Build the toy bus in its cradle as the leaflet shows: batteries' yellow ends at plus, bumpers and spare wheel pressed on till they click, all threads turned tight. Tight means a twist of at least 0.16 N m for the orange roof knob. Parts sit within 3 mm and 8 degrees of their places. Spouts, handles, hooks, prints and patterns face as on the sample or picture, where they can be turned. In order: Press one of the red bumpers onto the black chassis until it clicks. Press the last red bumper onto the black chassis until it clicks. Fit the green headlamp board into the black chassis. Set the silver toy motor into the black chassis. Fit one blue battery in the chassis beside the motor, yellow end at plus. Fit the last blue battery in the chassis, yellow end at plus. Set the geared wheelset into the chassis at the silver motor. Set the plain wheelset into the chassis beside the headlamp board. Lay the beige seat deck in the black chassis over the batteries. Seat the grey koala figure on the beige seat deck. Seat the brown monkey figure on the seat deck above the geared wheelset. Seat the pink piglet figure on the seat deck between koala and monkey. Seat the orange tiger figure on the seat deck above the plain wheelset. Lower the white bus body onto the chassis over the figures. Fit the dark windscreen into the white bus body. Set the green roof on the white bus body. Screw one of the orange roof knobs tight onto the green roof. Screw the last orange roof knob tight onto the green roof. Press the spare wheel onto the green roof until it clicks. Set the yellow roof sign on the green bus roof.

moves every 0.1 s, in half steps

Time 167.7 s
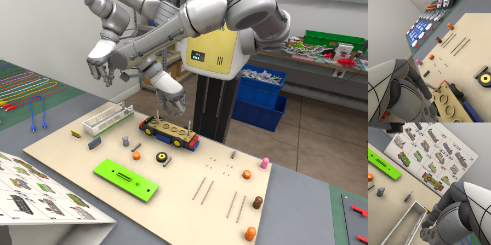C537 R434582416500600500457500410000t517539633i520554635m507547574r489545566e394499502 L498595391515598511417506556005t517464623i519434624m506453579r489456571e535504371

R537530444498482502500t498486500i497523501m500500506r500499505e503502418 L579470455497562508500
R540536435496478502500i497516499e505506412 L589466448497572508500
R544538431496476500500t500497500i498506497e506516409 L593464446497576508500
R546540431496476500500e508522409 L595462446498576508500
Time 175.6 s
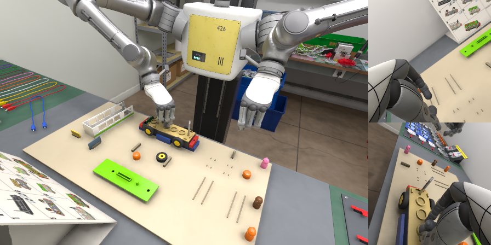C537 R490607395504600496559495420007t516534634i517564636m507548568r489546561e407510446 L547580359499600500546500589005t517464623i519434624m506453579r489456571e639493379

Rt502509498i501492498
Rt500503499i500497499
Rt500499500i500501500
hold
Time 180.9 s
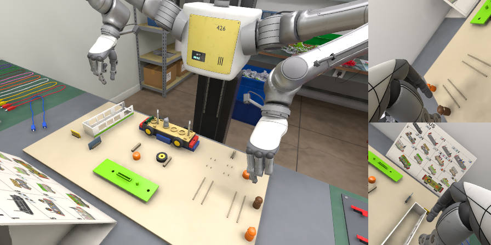C537 R433578419501600500456500410014t515530634i516572635m507547580r489543571e396496508 L555599333520596481559504581019t515474634i516425636m506453580r489456571e631499370

R492510504 L514528465492506493500t500499500i500502500m500499500r500501500
L510524471492504495500i500502500
L505520486494502496500t500495500i500505499m500500499r500500499
L502518494t500499500i499500500m500500501r500499500
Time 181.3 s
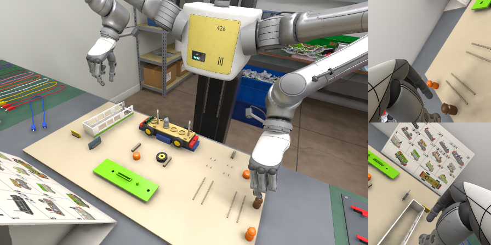C537 R432580419500600500454500411014t515530634i516572635m507547580r489543571e395496508 L557605326523594476561505579016t515472634i517428635m507453580r489457571e629502368

L502518496m500500501
L502512498498500498500r500500501
L502506500i500499500
hold
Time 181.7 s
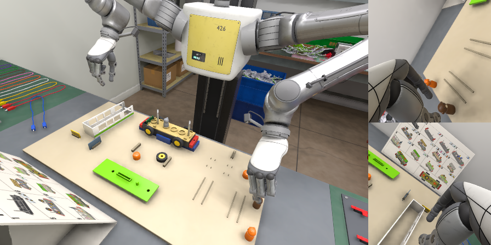C537 R432580419500600500454500411014t515530634i516572635m507547580r489543571e395496507 L558608325524594475562505579016t515472634i516427636m507453580r489456572e627504366

hold
hold
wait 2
R502498500
hold
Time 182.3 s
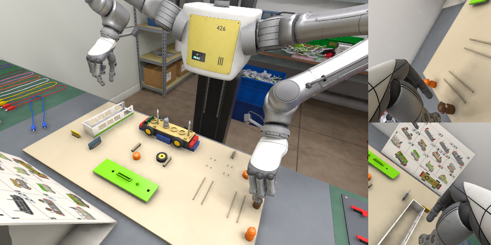C537 R432580419500600500454500411014t515530634i516572635m507547580r489543571e395496507 L558608325524594475562505579016t515472634i516426635m507453580r489456572e627504366

hold
hold
L502512502
L502526502500502502500
L502532502
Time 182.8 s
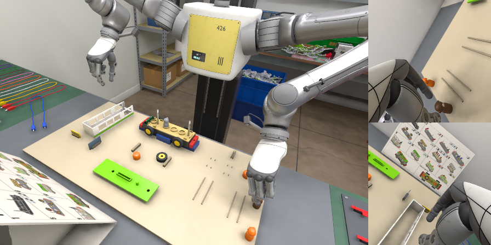C537 R432580419500600500454500411014t515530634i516572635m507547580r489543571e395496507 L558611325524594475562505578016t515472634i516426635m507453580r489456572e627506365

L502530502
L500526502500500500500e481512487
L500520502
L500510502
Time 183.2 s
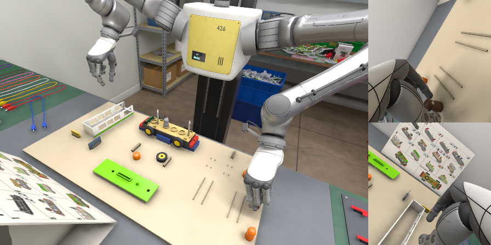C537 R432580419500600500454500411014t515530634i516572635m507547580r489543571e396496507 L558616325523594475562505578016t515472634i516426635m507453580r489456572e624509363

hold
hold
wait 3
L502500502
hold
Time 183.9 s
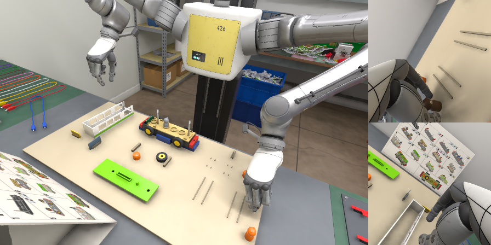C537 R432580419500600500454500411014t515530634i516572635m507547580r489543571e395496507 L558618325523594475562505578016t515472634i516426635m507453580r489456572e624509363

L502498502
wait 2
Lt500499500i500502500
Lt501496500i500505500
Li500505500
Lt500496500i500506500
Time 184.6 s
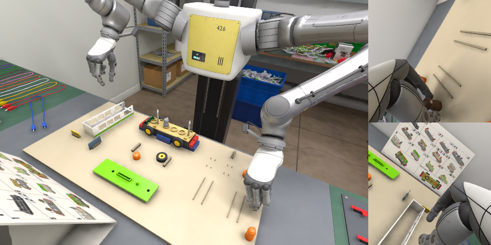C537 R432580419500600500454500411014t515530634i516572635m507547580r489543571e396496507 L558617325523594475562505578011t515469634i516430636m507453580r489456572e625509363

Lt500497501i500506500
Lt500497501i500506500
Lt500499500i500502500
Lt500496498i501505498m500500499r500500499
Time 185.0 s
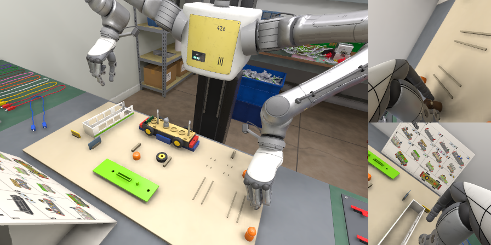C537 R432580419500600500454500411014t515530634i516572635m507547580r489543571e396496507 L558617325523594475562505578008t516467635i517434636m507453581r489456572e625509363

Lt501491497i502509497m500500497r500500497
Lt501488496i502511496m500500496
Lt501488497r500500497
Lt501488497i501511497m500500497r500500497
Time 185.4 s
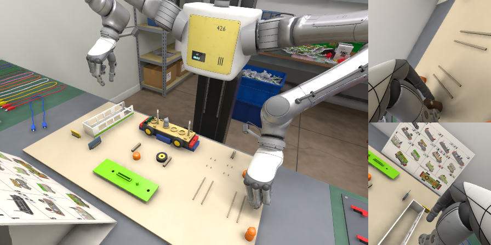C537 R432580419500600500454500411014t515530634i516572635m507547580r489543571e396496507 L558617325523594475562505578006t516466634i517436635m507453577r489456569e625509363

Lt501488497m500500497r500500497
Lt501489497m500500497r500500497
Lt501489497i502511496m500500497r500499497
L500496502
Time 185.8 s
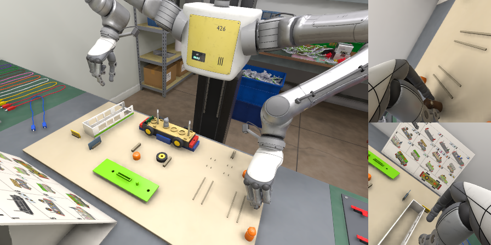C537 R432580419500600500454500411014t515530634i516572635m507547580r489543571e396496507 L558617325523594475562505578006t516466634i517436636m507452574r489456565e625509363

L498476504t501489497m500500497r500499497
L493456510500498500500
L472448536500492500500t501488497m500500497r500499498
L448450561500486500500
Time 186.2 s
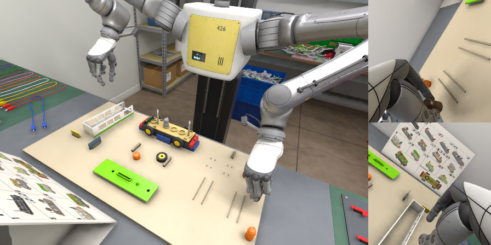C537 R432580419500600500454500411014t515530634i516572635m507547580r489543571e395496507 L555610329524594475560506580006t516466634i517436635m507452571r489455562e624505364

L433452576500482500500t501488497m500499497r500499499
L429454581500482500500e406474478
L429456583500482500500
L429454585500482500500
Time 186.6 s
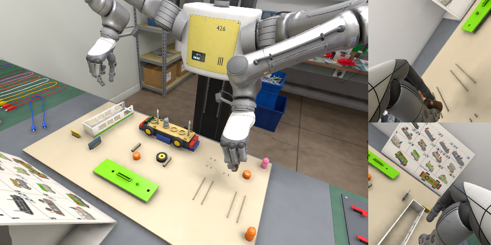C537 R432580419500600500454500411014t515530634i516572635m507547580r489543571e396496507 L541600345526594478549506587006t516466634i517436635m507451568r489454561e607500360

L429454585500482498500
L429456583500482498500
L427456583500480500500
L427456583500480500500e377476518
